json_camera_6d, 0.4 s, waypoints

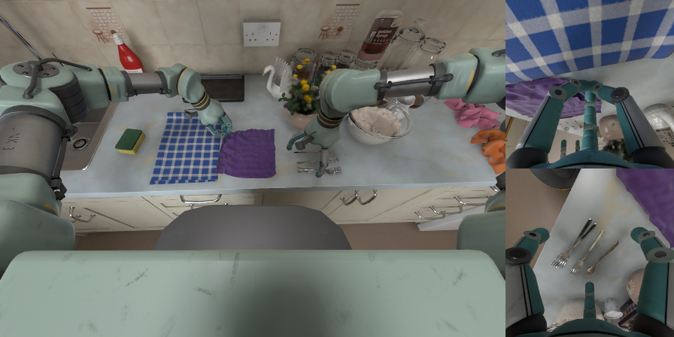R 191 -47 598, 0 50 86, -13 -86 50, 130, tips 0 -72 147, 64 37 147, -64 37 147. L -103 -148 721, 37 40 84, -36 -77 53, 0, tips 0 5 148, 7 -4 147, -6 -2 148. Base. Head 0 60. Camera 1486, 0 -50 -87
{"right": {"position": [0.191, -0.047, 0.598], "rotation": [-0.992, 0.113, -0.064, -0.130, -0.857, 0.498], "gripper": 0.130, "thumb": [0.000, -0.072, 0.147], "index": [0.064, 0.037, 0.147], "middle": [-0.064, 0.037, 0.147]}, "left": {"position": [-0.103, -0.148, 0.721], "rotation": [-0.854, 0.501, 0.141, -0.363, -0.767, 0.529], "gripper": 0.000, "thumb": [0.000, 0.005, 0.148], "index": [0.007, -0.004, 0.147], "middle": [-0.006, -0.002, 0.148]}, "base": [0.000, 0.000, 0.000], "head": [-0.002, 1.046]}

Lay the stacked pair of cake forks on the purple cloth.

{"right": {"position": [0.195, -0.043, 0.599], "rotation": [-0.897, 0.385, -0.220, -0.443, -0.774, 0.452], "gripper": 0.104, "thumb": [0.000, -0.062, 0.147], "index": [0.050, 0.029, 0.147], "middle": [-0.050, 0.029, 0.147]}, "left": {"position": [-0.103, -0.148, 0.721], "rotation": [-0.854, 0.501, 0.141, -0.363, -0.767, 0.529], "gripper": 0.057, "thumb": [0.000, -0.030, 0.120], "index": [-0.033, 0.019, 0.106], "middle": [0.036, 0.021, 0.102]}, "base": [0.000, 0.000, 0.000], "head": [-0.002, 1.046]}
